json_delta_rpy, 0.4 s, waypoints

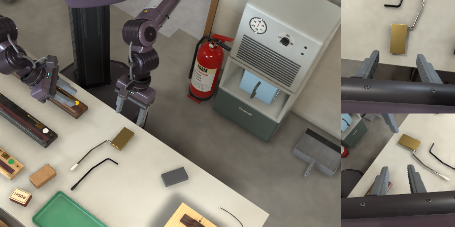R 554 -191 166, 20 65 -73, 95 -30 -1, 32. L 620 -33 107, 16 -21 -96, -78 -62 0, 66. Camera 1333 -270 1208, -51 27 -82, 32 94 11

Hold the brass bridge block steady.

{"done": true}
